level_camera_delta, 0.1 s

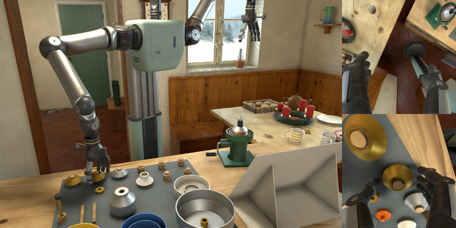R -328 573 920, 1 100 2, 24 -2 97, 82, tips 0 -52 145, 23 49 147, 0 48 147, -23 49 147. L 447 40 1483, 0 100 0, -77 0 -63, 126, tips 0 76 145, 23 -74 147, 0 -74 147, -23 -74 147. Base. Camera 607, -1 31 95, 100 2 0

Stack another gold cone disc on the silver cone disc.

R498503501500500500501t500500500i500500500m500500500r500500500 L500500501 B500500500
